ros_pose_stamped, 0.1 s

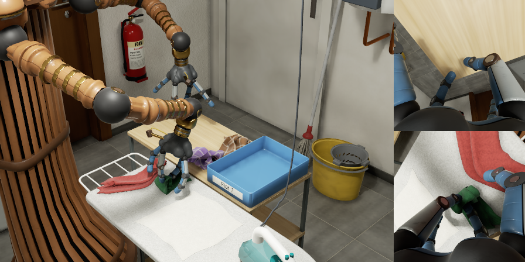R 543 -90 927, -25 -40 -88, 40 79 -47, 4, tips 0 -4 179, 80 0 179, 2 19 176, -80 0 179. L 417 412 979, 0 0 -100, -15 -99 0, 34, tips 0 27 179, 146 0 157, 0 -27 179, -146 0 158. Base. Camera 1269 -1575 2124, -32 80 -52, 93 36 -2
right_pose: {position: {x: 0.5430, y: -0.0898, z: 0.9271}, orientation: {x: -0.230, y: -0.943, z: 0.229, w: 0.077}}
right_gripper: {position: 0.0037}
right_thumb: {thumb_x: 0.0000, thumb_y: -0.0038, thumb_z: 0.1790}
right_index: {index_x: 0.0802, index_y: 0.0000, index_z: 0.1789}
right_middle: {middle_x: 0.0018, middle_y: 0.0195, middle_z: 0.1755}
right_ring: {ring_x: -0.0797, ring_y: 0.0000, ring_z: 0.1788}
left_pose: {position: {x: 0.4166, y: 0.4120, z: 0.9787}, orientation: {x: -0.997, y: 0.077, z: 0.001, w: 0.002}}
left_gripper: {position: 0.0339}
left_thumb: {thumb_x: 0.0000, thumb_y: 0.0267, thumb_z: 0.1787}
left_index: {index_x: 0.1460, index_y: 0.0000, index_z: 0.1575}
left_middle: {middle_x: -0.0003, middle_y: -0.0268, middle_z: 0.1793}
left_ring: {ring_x: -0.1457, ring_y: 0.0000, ring_z: 0.1577}
base: {forward: 0.0000, left: 0.0000, turn_left: 0.000}

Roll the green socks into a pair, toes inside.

right_pose: {position: {x: 0.5463, y: -0.0838, z: 0.9215}, orientation: {x: -0.224, y: -0.925, z: 0.294, w: 0.088}}
right_gripper: {position: 0.0000}
right_thumb: {thumb_x: 0.0000, thumb_y: 0.0198, thumb_z: 0.1616}
right_index: {index_x: 0.0800, index_y: 0.0000, index_z: 0.1789}
right_middle: {middle_x: 0.0003, middle_y: -0.0086, middle_z: 0.1575}
right_ring: {ring_x: -0.0794, ring_y: 0.0000, ring_z: 0.1788}
left_pose: {position: {x: 0.4168, y: 0.4123, z: 0.9786}, orientation: {x: -0.997, y: 0.077, z: 0.000, w: 0.002}}
left_gripper: {position: 0.0342}
left_index: {index_x: 0.1464, index_y: 0.0000, index_z: 0.1574}
left_middle: {middle_x: -0.0003, middle_y: -0.0267, middle_z: 0.1793}
left_ring: {ring_x: -0.1460, ring_y: 0.0000, ring_z: 0.1574}
base: {forward: 0.0001, left: -0.0001, turn_left: 0.001}
